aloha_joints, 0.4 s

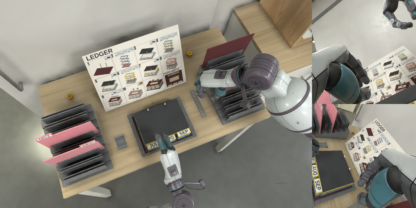R joints 100 41 -48 90 77 -83 -4, 834 -194 250, -1 -1 -100, 73 69 -1, 13, tips 21 41 153, 34 74 155, 9 74 154. L joints 70 33 -67 119 -46 -75 82, 761 23 131, 89 2 -45, -45 -5 -89, 9, tips 21 -42 153, 31 -72 153, 8 -73 154. Torso joints 425. Base. Camera 539 124 1114, 35 -13 -93, -36 -93 -1
[1.218, 0.579, -1.174, 2.083, -0.797, -1.308, 1.440, 0.08, 0.021, -0.042, 0.153, 0.031, -0.072, 0.153, 0.008, -0.073, 0.154, 1.740, 0.719, -0.830, 1.564, 1.336, -1.440, -0.067, 0.11, 0.021, 0.041, 0.153, 0.034, 0.074, 0.155, 0.009, 0.074, 0.154, 0.425, 0.000, 0.000, 0.000]

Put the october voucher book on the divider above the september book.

[1.361, 0.671, -1.015, 2.170, -0.216, -1.388, 1.215, 0.10, 0.021, -0.042, 0.153, 0.034, -0.074, 0.154, 0.009, -0.074, 0.154, 1.739, 0.719, -0.831, 1.563, 1.335, -1.440, -0.068, 0.11, 0.021, 0.041, 0.153, 0.034, 0.074, 0.155, 0.009, 0.074, 0.155, 0.425, 0.000, 0.000, 0.000]
